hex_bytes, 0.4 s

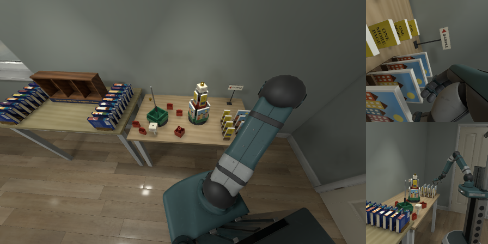R 488 678 536, 57 82 3, 5 -7 100, 29, tips 15 26 124, 21 68 125, 4 70 125. Base. Head -19 50. Camera 873, 0 77 64, 100 0 0

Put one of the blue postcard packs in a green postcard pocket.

8AB7C596B8117FF817B6C8018028017FF8017FF8007F4801800800800800800
